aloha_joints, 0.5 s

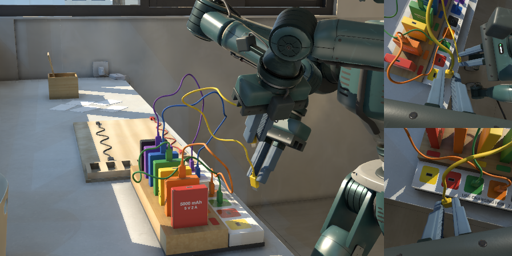R joints 110 17 -109 119 -108 78 99, 421 -22 103, 48 -2 -87, 10 -99 8, 15. L joints 103 31 -92 83 -53 76 -51, 483 34 206, -15 -52 -84, -97 23 3, 12. Torso joints 381. Base. Camera 1054 665 431, -55 -80 -25, -82 57 1
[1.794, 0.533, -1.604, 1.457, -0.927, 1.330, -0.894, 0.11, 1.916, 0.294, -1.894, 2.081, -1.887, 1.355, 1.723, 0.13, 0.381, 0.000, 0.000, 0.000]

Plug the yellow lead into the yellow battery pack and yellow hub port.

[1.613, 0.150, -1.501, 0.836, -0.846, 1.385, -1.241, 0.00, 1.835, -0.066, -1.947, 1.802, -2.045, 1.585, 2.241, 0.00, 0.381, 0.000, 0.000, 0.000]
